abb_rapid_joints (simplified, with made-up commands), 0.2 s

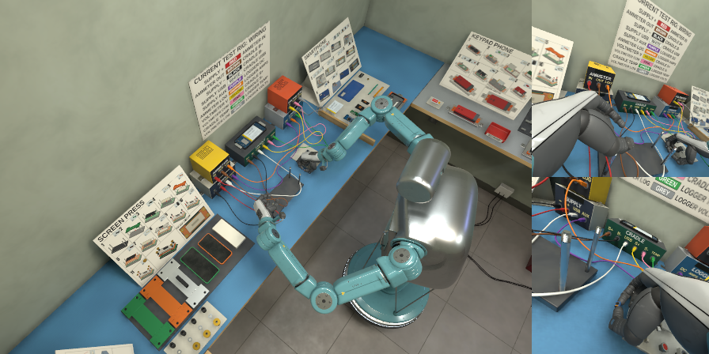R joints 106 42 -109 110 -139 61 -71, 601 -150 -2, 10 26 -96, 96 -28 3, 0, tips 17 35 106, 19 55 108, 7 44 67. L joints 75 43 -45 83 -75 53 -150, 643 139 169, -17 -87 -47, -98 20 0, 11, tips 15 -28 125, 15 -66 125, 6 -43 74. Torso joints 171. Base. Camera 377 802 1474, 22 -49 -85, -92 -40 -1
T_ROB_R: MoveAbsJ [106.4,41.9,-109.1,110.3,-139.0,61.4,-71.4], v10, fine, tool0;
T_ROB_R: g_MoveTo 0.0;
T_ROB_R: Set_thumb [17.4,35.0,106.3];
T_ROB_R: Set_index [18.6,55.5,107.7];
T_ROB_R: Set_middle [6.5,44.1,67.3];
T_ROB_L: MoveAbsJ [75.0,43.0,-44.6,82.7,-74.8,53.0,-149.9], v10, fine, tool0;
T_ROB_L: g_MoveTo 11.4;
T_ROB_L: Set_thumb [14.8,-28.0,124.7];
T_ROB_L: Set_index [15.4,-65.7,125.4];
T_ROB_L: Set_middle [6.1,-43.1,74.1];
Set_torso [171.3];
Set_base [0.0,0.0,0.0];

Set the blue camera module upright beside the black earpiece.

T_ROB_R: MoveAbsJ [105.1,44.3,-108.4,111.6,-141.6,57.8,-68.8], v50, fine, tool0;
T_ROB_R: Set_thumb [17.6,37.3,105.6];
T_ROB_R: Set_index [18.7,53.4,106.6];
T_ROB_R: Set_middle [6.5,44.2,67.5];
T_ROB_L: MoveAbsJ [75.1,43.0,-44.6,82.7,-74.9,53.0,-149.7], v10, fine, tool0;
T_ROB_L: g_MoveTo 11.2;
T_ROB_L: Set_thumb [14.2,-28.2,123.9];
T_ROB_L: Set_index [15.5,-64.9,125.3];
T_ROB_L: Set_middle [6.0,-43.2,74.3];
Set_base [0.1,-0.1,0.0];
